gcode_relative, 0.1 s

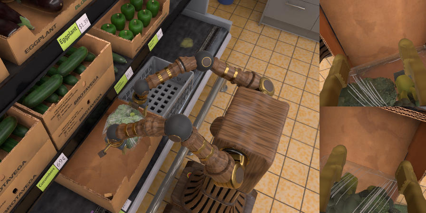R 544 67 297, 16 -3 -99, -99 0 -16, 70. L 529 285 289, 17 -16 -97, 99 4 16, 70. Camera 112 780 1493, 23 -54 -81, -89 -45 4

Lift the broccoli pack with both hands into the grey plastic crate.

T1 G91 G1 X0.0 Y0.0 Z0.0 A0.0 B0.0 C0.0 S70.3
T2 G91 G1 X0.0 Y0.0 Z0.0 A0.0 B0.0 C0.0 S69.8
